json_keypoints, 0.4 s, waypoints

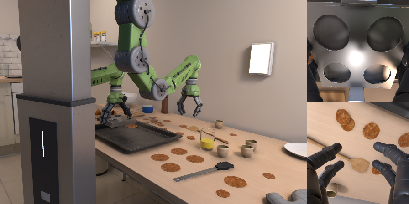R 472 -303 119, 0 1 -100, 0 100 1, 53, tips 18 -34 146, 18 34 147, -18 34 147, -18 -34 147. L 298 42 68, 0 -1 -100, -93 36 -1, 126, tips 18 78 143, 18 -79 143, -18 -79 143, -18 78 143. Base. Camera -678 -685 372, 87 45 -17, 47 -88 3
{"right": {"points": [472.0, -303.9, 239.2, 472.1, -339.1, 118.9, 472.1, -266.5, 119.5], "thumb": [18.4, -34.3, 146.4], "index": [18.4, 34.4, 146.8], "middle": [-18.4, 34.4, 146.8], "ring": [-18.4, -34.4, 146.8]}, "left": {"points": [297.0, 42.5, 188.1, 229.3, 67.5, 67.6, 365.8, 15.5, 68.6], "thumb": [18.4, 77.9, 143.4], "index": [18.4, -79.0, 143.1], "middle": [-18.4, -79.0, 143.0], "ring": [-18.4, 77.9, 143.3]}, "base": [0.0, 0.0, 0.000]}

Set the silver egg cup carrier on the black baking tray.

{"right": {"points": [471.3, -300.8, 241.2, 471.2, -337.6, 121.3, 471.2, -264.5, 121.1], "thumb": [18.4, -35.0, 147.2], "index": [18.4, 34.7, 147.0], "middle": [-18.4, 34.7, 147.0], "ring": [-18.4, -34.7, 147.0]}, "left": {"points": [297.0, 41.9, 168.1, 229.3, 67.6, 47.7, 365.8, 15.5, 48.5], "thumb": [18.4, 42.0, 150.4], "index": [18.4, -23.0, 149.6], "middle": [-18.4, -24.1, 149.9], "ring": [-18.4, 24.2, 149.4]}}
